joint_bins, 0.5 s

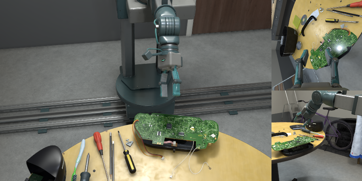R joints 4 97 101 79 -3 -50 59, 849 -63 191, 73 -8 -68, -62 -49 -61, 53. Torso joints 526. Camera 1630 -270 937, -73 8 -68, 12 99 -1

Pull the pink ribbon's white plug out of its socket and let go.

124 127 145 145 120 113 68 32 128
